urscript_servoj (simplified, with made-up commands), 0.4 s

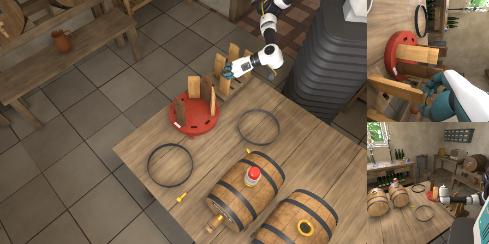R joints -23 40 110 -24 -90 34, 249 -558 958, -45 -65 -61, 82 -57 0, 25, tips 15 27 125, 24 67 125, 7 67 125, -10 40 66, -21 39 60. Torso joints 454. Base. Camera 1128 -551 1909, -50 -14 -85, -20 98 -5
servoj([-0.4018, 0.7045, 1.9128, -0.4107, -1.5653, 0.5873])
rq_move(188)
set_thumb([0.015, 0.027, 0.125])
set_index([0.024, 0.067, 0.125])
set_middle([0.007, 0.067, 0.125])
set_ring([-0.010, 0.040, 0.066])
set_little([-0.021, 0.039, 0.060])
set_torso([0.454])
set_base([0.000, 0.000, 0.0000])

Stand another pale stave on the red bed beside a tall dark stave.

servoj([-0.3743, 0.6440, 1.8453, -0.4626, -1.5090, 0.5753])
rq_move(226)
set_thumb([0.015, 0.035, 0.125])
set_index([0.024, 0.060, 0.125])
set_middle([0.007, 0.060, 0.125])
set_little([-0.021, 0.039, 0.059])
set_base([0.000, 0.000, -0.0001])
